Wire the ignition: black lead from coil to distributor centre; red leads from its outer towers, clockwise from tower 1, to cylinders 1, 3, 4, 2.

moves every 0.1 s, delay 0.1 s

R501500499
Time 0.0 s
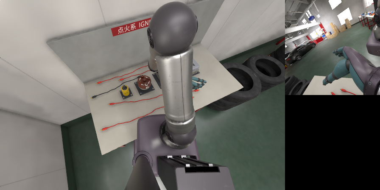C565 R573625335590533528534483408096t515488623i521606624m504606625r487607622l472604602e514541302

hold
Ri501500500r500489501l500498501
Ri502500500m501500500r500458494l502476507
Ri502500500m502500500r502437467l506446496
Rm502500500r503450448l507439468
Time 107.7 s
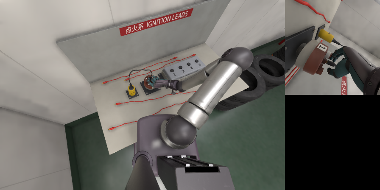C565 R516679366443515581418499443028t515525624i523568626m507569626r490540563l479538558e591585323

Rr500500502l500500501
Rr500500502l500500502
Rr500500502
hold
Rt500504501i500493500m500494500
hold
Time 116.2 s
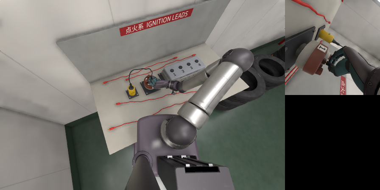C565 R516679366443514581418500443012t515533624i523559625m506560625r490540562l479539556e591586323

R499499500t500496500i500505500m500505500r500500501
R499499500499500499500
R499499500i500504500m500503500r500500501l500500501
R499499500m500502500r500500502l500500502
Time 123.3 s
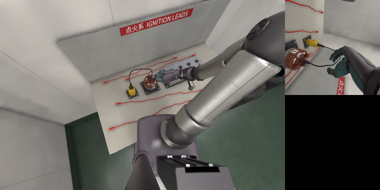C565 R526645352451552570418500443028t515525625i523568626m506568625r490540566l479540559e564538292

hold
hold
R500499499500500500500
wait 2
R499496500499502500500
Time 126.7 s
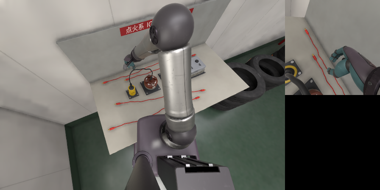C565 R476668382511599504429505571028t515525625i523568626m506568625r490540566l479540559e515547311

R486542511491522510500e491532533
R487544509492522511500e500533536
R489544508492522511500e511535538
R492542506493521511500
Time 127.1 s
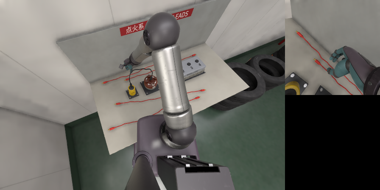C565 R472681385500600493447506584028t515525625i523568626m506568625r490540566l479540559e513556321

R495537505494519510500
R497528503496515508500e533530532
R499519502497511506500e525523523
R499511500
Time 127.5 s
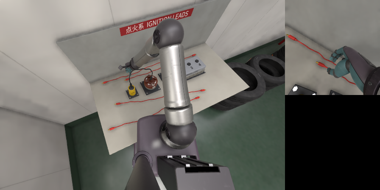C565 R469691386490599488462507592028t515525625i523568626m506568625r490540566l479540559e522565332

hold
hold
hold
hold
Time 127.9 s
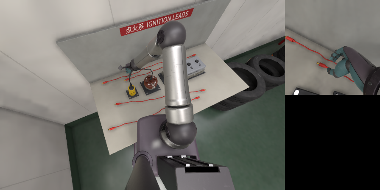C565 R469693386488598488464507593028t515525625i523568626m506568625r490540566l479540559e525568334

hold
hold
R502499499
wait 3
R499505498500499500500
R496513498500497500500
R491524497500495500500
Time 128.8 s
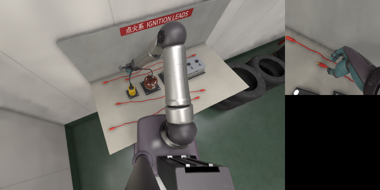C565 R469694386488598488463507593028t515525625i523568626m506568625r490540566l479540559e525569335

R488532497501494500500
R489534497501495500500
R492530497
R496522497
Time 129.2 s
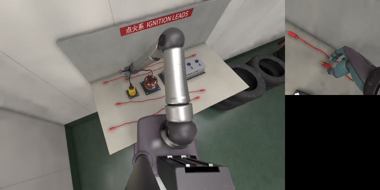C565 R466704386489599487458507591028t515525625i523568626m506568625r490540566l479540559e528579340

R498514498500499501500
R500508498
hold
hold
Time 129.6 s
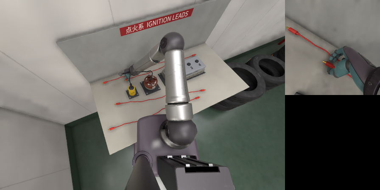C565 R465708385489599487458507590028t515525625i523568626m506568625r490540566l479540559e530584342

hold
hold
R500500499t500506500i500495500m500495500
hold
R500501499t500506500i500495500m500495500
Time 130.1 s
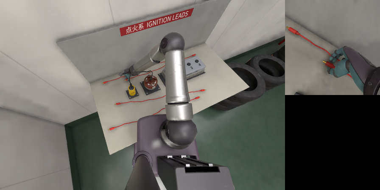C565 R465708385488598487458507590020t515529625i523565626m506564625r490540566l479540559e530584343

Rt500505500i500494500m500495500
Rt500505500i500495500m500495500
Rt500499500i500494500m500495500
Rm500498500
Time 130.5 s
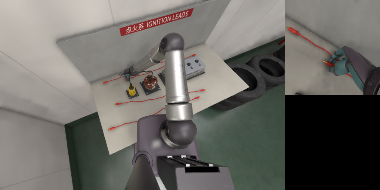C565 R465708386488599487458507590013t515531625i524559626m506559625r490540566l479540559e530584343

Rt501509498i500497499m500498499r500500499
Rt502518495i499496498m500497498r500500497l500500498
Rt502522493i499493497m500494497
Rr500500497l501500497
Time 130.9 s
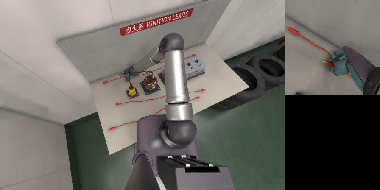C565 R465708385488599487458507590010t515534625i524559626m507559625r490540564l479540558e530584343

Rt501518494i498490497m499492497r500500497
R500500499r500500497l501501498
Rr500500497l500500498
R501498499
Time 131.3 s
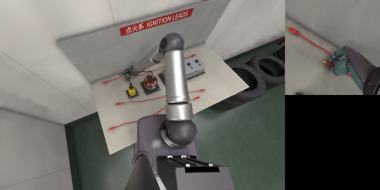C565 R464708385488598487458507590010t515534625i524558626m506559625r490540560l479540555e530584343

R501494499r500501497l500500498
R501484499e490482491
R501473499e485472486
R501468499t502518494m500492496r499501498l500501498e482466482
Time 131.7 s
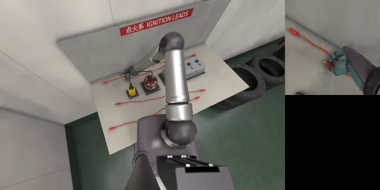C565 R465705385488599487458507590010t515534625i523558626m506559625r491541558l479540553e529580341

R501469498e483469482
R500478499e486478487
Rr500502499l500501499e491487492
R501494499
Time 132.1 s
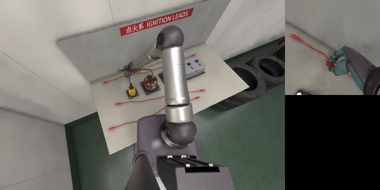C565 R464697385488598487458507590010t515534625i523558626m507559625r490542556l478541551e525573337

hold
hold
hold
R501497498501501498500
R501494498502502496500
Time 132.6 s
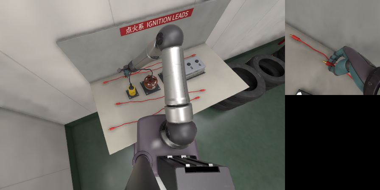C565 R465697385488598487458507590010t515534625i523558626m507559625r490543556l478542551e524572336

R501488497504504492500
R501482497505506488500
R501476498507508485500e432473455
R501471499508509483500e441476456
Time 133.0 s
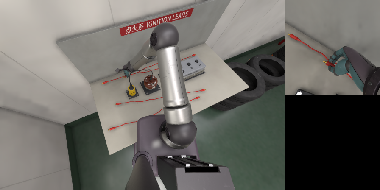C565 R465694385496599491462507592010t515534625i523558626m507559625r490543556l478542551e510566328

R502468499509510482500
R504468497508511480500
R505469495507512478500t503518494
R504469495507512477500
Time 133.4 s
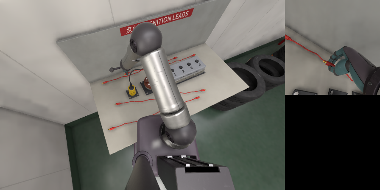C565 R466685386514599499473504596010t515534625i523558626m507559625r490543556l478542551e501560319

R505469495506512477500
R506469496505512477500
R508469496504512477500
R510470497504512477500
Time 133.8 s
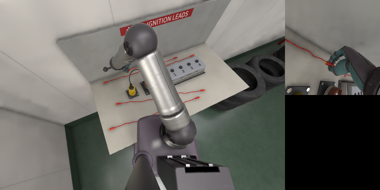C565 R469676385537593502486503599010t515534625i524558626m507559625r490543556l478542551e496559315

R511472497503512477500
R513473497502513477500
R516475497501513477500
R518478497501513476500
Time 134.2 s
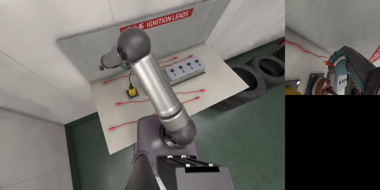C565 R473667384558582499499502600010t515534625i524558626m507559625r490543556l478542551e491561313

R522481497500512476500
R524485496499512476500
R526489496499513477500
R528494496498513477500
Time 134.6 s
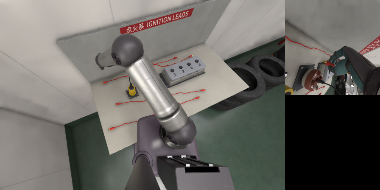C565 R480661383575565490513500599010t515534625i524558626m507559625r490543556l478542551e486567314

R529499496497513477500
R530503497496513477500
R530506496496513477500e490539517
R531509496495513478500e491542518
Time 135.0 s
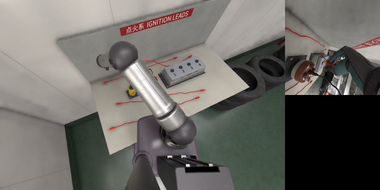C565 R488660382586545478526499597010t515534625i524558626m507559625r490543556l478542551e482577317

R533513495495512479500e494541518
R536517494494512480500
R539519492495510484500
R540520491496508487500
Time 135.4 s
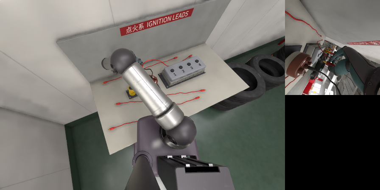C565 R498663380590524464538497593010t515534625i524558626m507559625r490543556l478542551e481588322

R536517491497505492500
R530513492
R520508494
hold
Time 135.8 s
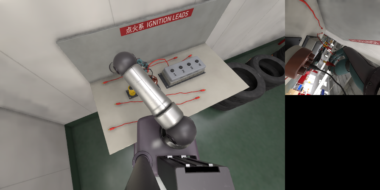C565 R508668378590515459542496590010t515534625i524558626m507559625r490543556l478542551e482591324

R506502497
hold
hold
hold
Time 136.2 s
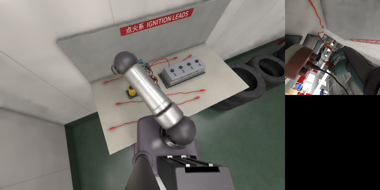C565 R510669377590515458543496590010t515534625i524558626m507559625r490543556l478542551e482591325

R501502499
R501506500
R501512500
R501516500
R501516500
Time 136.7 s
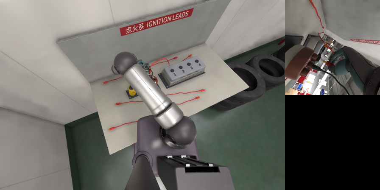C565 R510671378590515458543496590010t515534625i524558626m507559625r490543556l478542551e481594325

R501514500
R501509499
R501504499500500500500
Rt504518494i498490496
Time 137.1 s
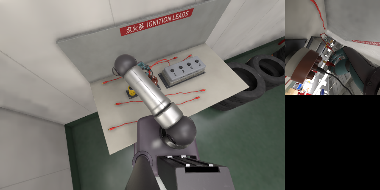C565 R510675378590514458543496590010t515534625i524558626m507559625r490543556l478542551e481597326

hold
hold
hold
hold
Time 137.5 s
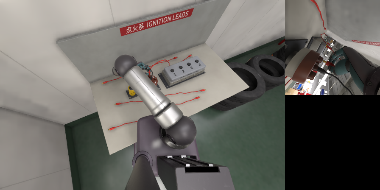C565 R510676378590514458543496590010t516533625i523558626m507559625r490543556l478542551e481597326

R501501499499500501500
R501503499498499501500
R501505499
R501506499498500501500
R501506499
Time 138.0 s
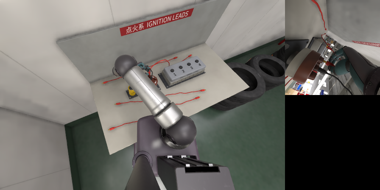C565 R510677378590514459542498591010t516533625i523558626m507559625r490543556l478542551e481598326

R501505499
hold
hold
hold
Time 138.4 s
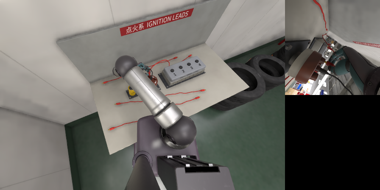C565 R510678378590514458542499591010t515533625i523558626m507559625r490543556l478542551e481599326

R501503497503500500500t504524491i498488495m499489495r500500501l500500501
R501505496507500500500t507540479i497479490m498481489l501499501
R501507496510499498500t511554461i495471483m498473482
R501508496511499497500i497470482m497473482
R501509497512500495500t512554460m497474483
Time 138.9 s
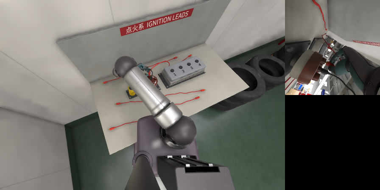C565 R510679377590516459542493590007t514535624i520557625m507557624r490543557l479541552e480600326

R501511496512500495500t512553461i496471483r500500499l500501499
R501512496511500495500i495472484
R501513496510500496500
R503512496507501497500t513548467i495476487m498474485
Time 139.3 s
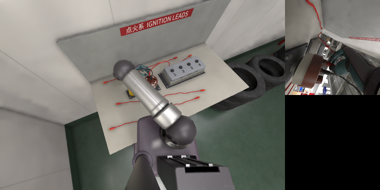C565 R510681378591516462541479589005t511537623i523555624m507559625r490543556l478542551e478606325

R503511496t512544472i496479489m498476486
Rt512540477i496482491m498477488r500500501l500499501
R503508495499500501500t511535481i497484492m499479489
R504504496493500504500t511530485i498486494m499481490r500499502l501499502e507492505
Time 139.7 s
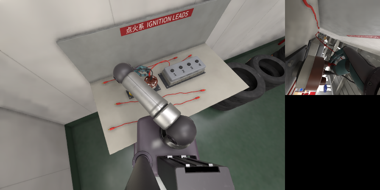C565 R509682378591515462541473587003t508539622i523554624m507561626r490543556l478542551e477608324

R504500497485500507500t510525489i497489496m499483492e510483507
R504497498480500509500t509520492i497492497m499486494r500499502l501500502
R505494499479500508500t508515495i498494498m498489496r500500502
R505493499484500506500t507511497i499495498m499493497r500500502l500499502
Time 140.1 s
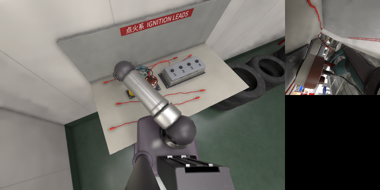C565 R510682378591515461541487590005t509538623i523556625m507560626r490542559l479541553e480603326

R505493499t504506498i500498499m500496498r500499502l500499502
R504494498t502506498m500498499r500499502l500499502
R504495498
Rt499507498r500500502l500500501
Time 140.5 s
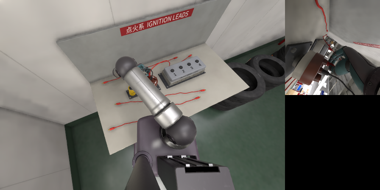C565 R510680378590515459542499591008t514535624i524557625m507560625r490541561l479540556e481600326

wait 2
R502498498t499504499i500498500m500499500
R501498499500500500500t500501500i500500501m500499500r500500499
Rt500498500i500502500m500502500
R501498499t500496500i500504500m500504500
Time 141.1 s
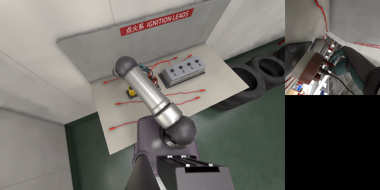C565 R510680378590515459542499591010t515534624i524559626m507560626r491541562l478540556e481600326

R499498500t500491499i500510499m500509499r500500501l500500501
R494498502t500491500i500510500r500500502
R485495506t501494500i500506500m499504500l500500502
R477492510r500500502
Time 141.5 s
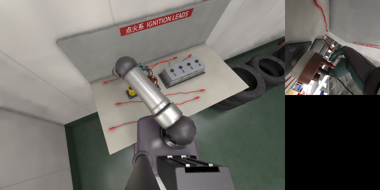C565 R508680379590515459542499591028t515525624i524569625m507569625r491541564l478540557e481601326

R468484514501500502500
R463476516501499504500r500500502l501500501
R463464516503499509500r500499501l501499501
R467453514505500513500
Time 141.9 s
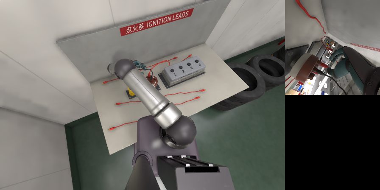C565 R498674383590518460541500591029t515525624i524569625m506568625r491541566l479539559e479602325

R475443511507500517500
R483436507508500519500e515440491
R490434504509500520500e520434488
R494436502509500519500e523437487
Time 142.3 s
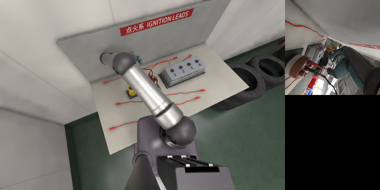C565 R490657387585537462541501591029t515525624i524569625m506568625r491540566l479539559e483585322

R497446501508500516500
R498459500506500512500
R500475499
hold
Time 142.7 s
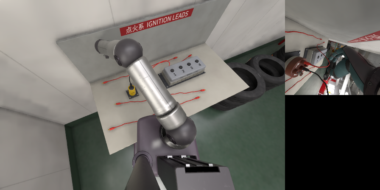C565 R489644387578552465541500591029t515525624i524569625m506568625r491540566l479539559e488571319

R501494499
hold
hold
hold
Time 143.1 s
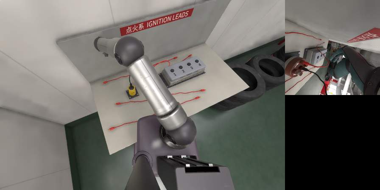C565 R489643387578552465541500591029t515525624i524569625m506568625r491540566l479539559e488570318

B500499500
B501494500
B502485500
B503473500
B505462500
